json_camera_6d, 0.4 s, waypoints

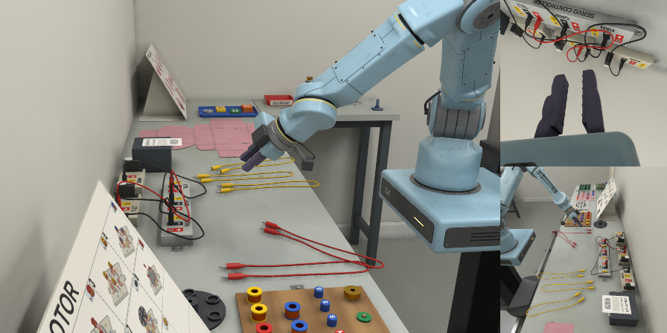R -4 -5 1066, -67 57 48, 15 74 -66, 18. Base. Camera 511, 2 -94 -33
{"arm": {"position": [-0.004, -0.005, 1.066], "rotation": [0.730, 0.366, 0.576, 0.150, 0.737, -0.659], "gripper": 0.018}, "base": [0.000, 0.000, 0.000]}

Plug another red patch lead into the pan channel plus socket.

{"arm": {"position": [0.063, 0.046, 1.058], "rotation": [0.696, 0.712, -0.093, -0.458, 0.341, -0.821], "gripper": 0.018}, "base": [0.000, 0.000, 0.000]}
